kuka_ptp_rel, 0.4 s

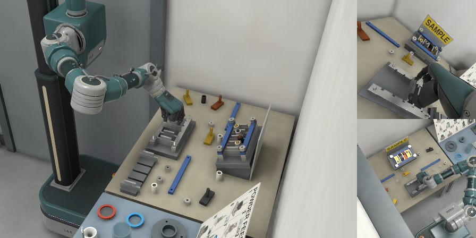R joints 98 45 -112 128 45 -72 95, 482 -75 93, 1 1 -100, 100 0 1, 25, tips 16 19 124, 15 73 125, 6 45 62, -10 42 56, -22 42 51. Torso joints 632. Base. Camera 909 -1338 1170, -24 74 -63, 94 34 5

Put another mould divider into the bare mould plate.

PTP_REL {A1 -0.49, A2 -0.07, A3 -0.17, A4 -0.15, A5 -0.61, A6 0.12, A7 0.20}
GRIP(9.7)
